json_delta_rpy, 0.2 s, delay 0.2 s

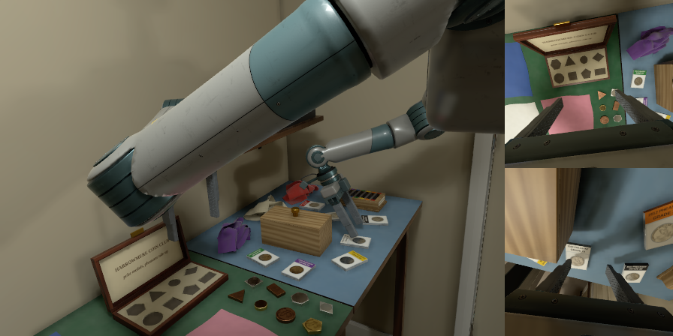R 409 -363 40, -46 -9 -88, 20 -98 0, 84. L 615 122 217, 0 0 -100, 0 -100 0, 128. Base. Camera 8 659 589, 59 -75 -30, -80 -60 -8

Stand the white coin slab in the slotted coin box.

{"right": {"position": {"x": 5.2, "y": 12.2, "z": -1.6}, "rotation": {"roll": 0.5, "pitch": -3.4, "yaw": -0.5}, "grip": 0.62}}
